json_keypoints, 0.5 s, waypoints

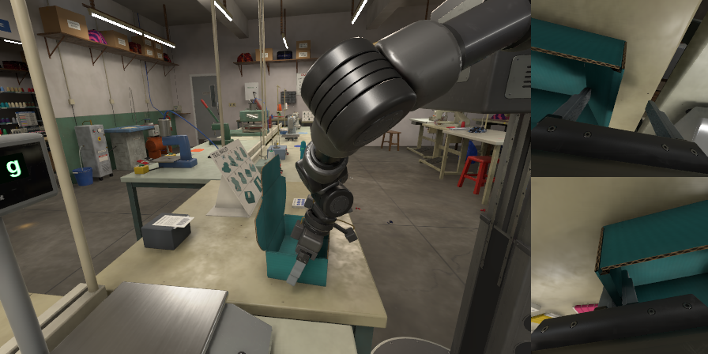R 462 -52 33, 38 -2 -93, 5 100 0, 9. L 475 191 57, 37 -2 -93, 7 100 0, 96. Base. Camera 418 744 454, 22 -93 -28, -98 -22 -3
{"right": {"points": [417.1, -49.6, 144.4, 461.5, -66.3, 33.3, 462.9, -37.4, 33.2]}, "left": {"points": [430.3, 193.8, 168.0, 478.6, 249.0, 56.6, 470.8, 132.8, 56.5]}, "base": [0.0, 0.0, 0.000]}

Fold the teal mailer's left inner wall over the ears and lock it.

{"right": {"points": [417.2, -49.5, 141.0, 461.4, -61.4, 29.6, 462.3, -41.5, 29.6]}, "left": {"points": [431.3, 189.6, 163.6, 478.2, 224.8, 52.1, 473.4, 148.6, 52.2]}}
